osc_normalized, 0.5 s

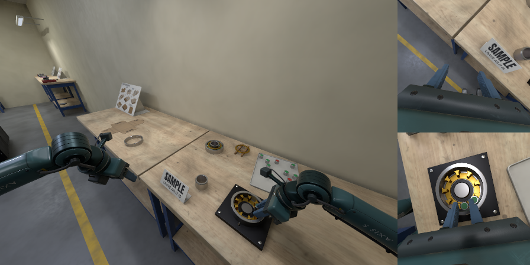R 383 -217 54, 27 31 -91, 76 -65 0, 24. L 454 257 149, 43 -9 -90, -18 -98 1, 68. Base. Head -1 29. Camera 120 -2 514, 87 -2 -49, -2 -100 0

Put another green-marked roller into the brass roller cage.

[0.128, -0.098, 0.144, -0.006, 0.014, -0.097, 0.57, 0.000, 0.000, 0.000, 0.000, 0.000, 0.000, -0.24, 0.000, 0.000, 0.000, 0.000, 0.000]
